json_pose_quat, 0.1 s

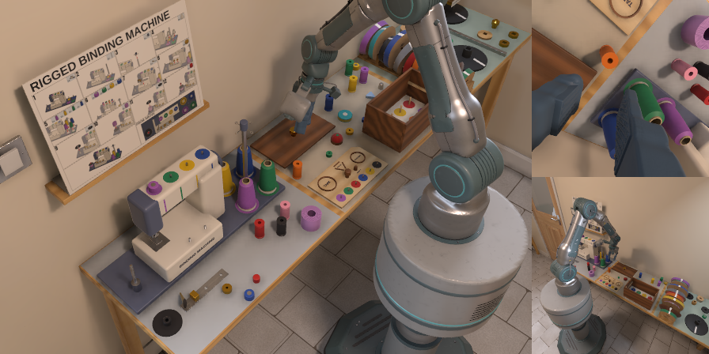R 497 129 194, -7 24 -97, -63 75 23, 36. Base. Camera -504 868 1341, 57 -36 -74, -53 -85 0
{"arm": {"position": [0.497, 0.129, 0.194], "rotation": [0.007, -0.334, 0.934, 0.124], "gripper": 0.036}, "base": [0.000, 0.000, 0.000]}

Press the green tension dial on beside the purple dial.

{"arm": {"position": [0.529, 0.072, 0.175], "rotation": [-0.010, -0.315, 0.941, 0.126]}}
